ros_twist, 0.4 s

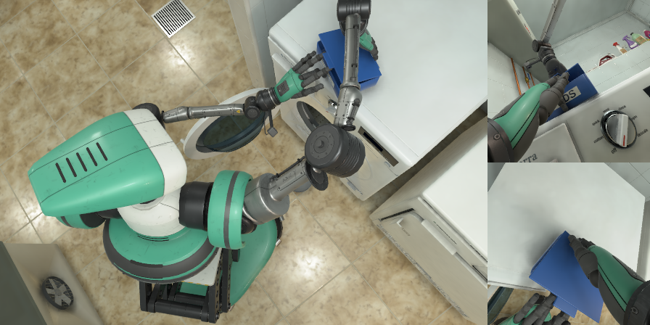R 579 -434 920, -26 41 -88, 45 -75 -48, 29, tips 56 104 74, 26 141 99, 5 154 101, -18 145 98, -40 121 87. L 525 -393 842, 40 -84 -36, -20 31 -93, 0, tips 56 -104 74, 26 -142 99, 4 -66 125, -18 -144 99, -40 -123 85. Camera 42 -378 1904, 20 17 -97, 13 -98 -15

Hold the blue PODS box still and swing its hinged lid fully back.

right_twist: {linear: {x: 0.000, y: 0.000, z: 0.002}, angular: {x: 0.03, y: 0.01, z: -0.01}}
right_gripper: {position: 0.027}
right_thumb: {thumb_x: 0.000, thumb_y: 0.000, thumb_z: 0.000}
right_index: {index_x: 0.001, index_y: 0.004, index_z: -0.005}
right_middle: {middle_x: 0.000, middle_y: 0.000, middle_z: 0.000}
right_ring: {ring_x: 0.000, ring_y: 0.000, ring_z: 0.000}
right_little: {little_x: 0.000, little_y: 0.001, little_z: -0.002}
left_twist: {linear: {x: 0.001, y: -0.003, z: 0.008}, angular: {x: -0.03, y: -0.02, z: -0.01}}
left_gripper: {position: 0.000}
left_thumb: {thumb_x: 0.000, thumb_y: 0.000, thumb_z: 0.000}
left_index: {index_x: 0.000, index_y: 0.000, index_z: -0.002}
left_middle: {middle_x: 0.002, middle_y: 0.028, middle_z: -0.002}
left_ring: {ring_x: 0.001, ring_y: 0.004, ring_z: 0.004}
left_little: {little_x: 0.000, little_y: 0.000, little_z: 0.000}
